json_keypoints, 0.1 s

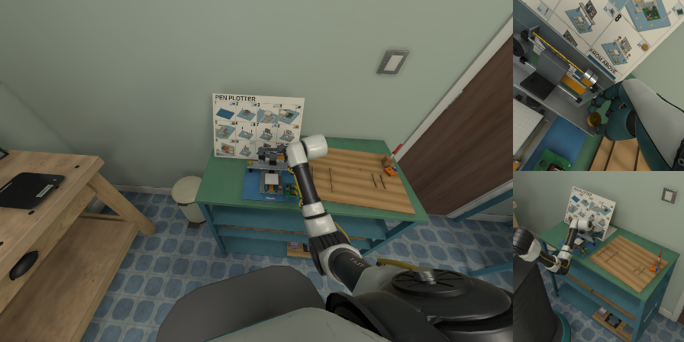R 550 -330 76, -1 0 -100, 96 -28 -1, 1, tips 2 37 124, 28 60 125, 6 45 81, -10 41 72, -21 39 64. Base. Head -15 48. Camera 82 -24 655, 62 -17 -76, -26 -97 1
{"arm": {"points": [550.8, -329.6, 196.1, 539.8, -326.9, 76.1, 560.0, -332.7, 76.0], "thumb": [2.0, 36.9, 124.4], "index": [27.8, 60.3, 125.5], "middle": [5.7, 45.5, 80.5], "ring": [-9.7, 40.8, 71.5], "little": [-21.5, 39.4, 64.3]}, "base": [0.0, 0.0, 0.000], "head": [-0.260, 0.837]}

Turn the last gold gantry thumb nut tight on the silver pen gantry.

{"arm": {"points": [550.9, -329.4, 195.7, 540.2, -326.9, 75.7, 559.5, -332.4, 75.6], "thumb": [11.5, 41.8, 122.9], "index": [22.4, 54.3, 122.4], "middle": [5.7, 45.4, 80.5], "ring": [-9.7, 40.9, 70.8], "little": [-21.4, 39.4, 64.4]}, "base": [0.1, -0.1, 0.000]}
